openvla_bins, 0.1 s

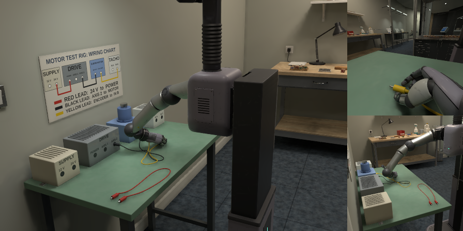R -61 137 1729, 32 39 86, 92 9 -38, 12, tips 13 22 104, 12 56 105, 5 37 62, -9 34 56. Base. Camera 660, -3 -95 -30

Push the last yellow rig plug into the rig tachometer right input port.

128 128 128 128 128 128 24 128 129 128 128 127 128 128 128 128 128 128 128 128 128 128
